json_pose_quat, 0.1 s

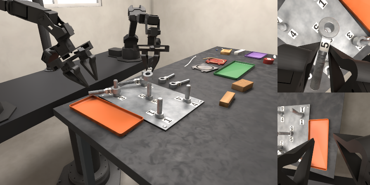R 450 -281 172, 42 21 -88, 16 -98 -15, 44. L 478 33 123, 12 -26 -96, -95 -32 -3, 19. Camera 878 -654 394, -50 75 -43, 83 55 -1
{"right": {"position": [0.450, -0.281, 0.172], "rotation": [0.092, -0.969, -0.062, -0.221], "gripper": 0.044}, "left": {"position": [0.478, 0.033, 0.123], "rotation": [0.070, 0.803, -0.579, 0.123], "gripper": 0.019}}

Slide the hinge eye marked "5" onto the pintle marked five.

{"right": {"rotation": [0.092, -0.969, -0.063, -0.222]}, "left": {"rotation": [0.073, 0.805, -0.576, 0.123], "gripper": 0.009}}
